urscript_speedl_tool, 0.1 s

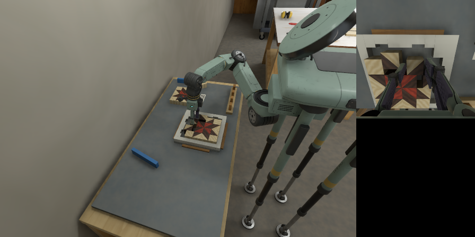R 41 717 773, 0 100 0, 32 0 95, 46. Base. Camera 1647, -4 68 73, 100 7 0

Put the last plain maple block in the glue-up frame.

speedl(in_tool([0.007, 0.135, -0.040, 0.00, 0.01, -0.75]), a=5)
rq_move(140)
set_base([0.000, 0.000, 0.00])
